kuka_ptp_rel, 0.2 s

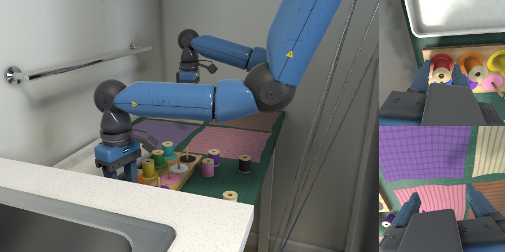R joints 1 9 98 0 -106 -1, 487 -226 112, 0 0 -100, 0 -100 0, 94. L joints 7 13 79 0 -92 -27, 517 267 43, 0 0 -100, -34 -94 0, 45. Torso joints 751. Base. Camera 180 846 437, 26 -90 -35, -96 -27 -3

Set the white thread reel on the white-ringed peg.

L: PTP_REL {A1 0.03, A2 -0.10, A3 0.54, A4 -0.01, A5 -0.43, A6 -0.03}
